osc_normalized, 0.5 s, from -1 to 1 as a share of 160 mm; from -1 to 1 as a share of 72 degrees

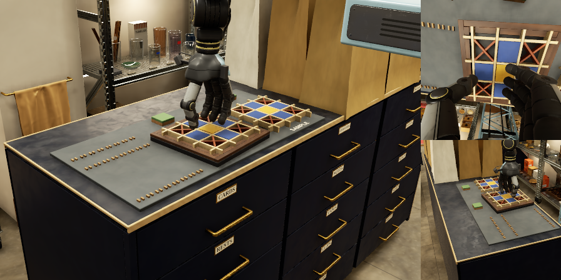R 586 103 89, 0 5 -100, 2 -100 -5, 55, tips 0 -40 175, 30 39 178, 0 38 178, -30 39 178. Base. Camera -177 997 574, 58 -70 -42, -76 -64 2

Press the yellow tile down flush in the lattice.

[-0.051, 0.006, -0.133, 0.000, 0.000, 0.000, 0.27, 0.000, 0.000, 0.000, 0.000, 0.000, 0.000, 0.000, 0.000, 0.000, 0.000, 0.000, 0.000, 0.000, 0.000, 0.000]
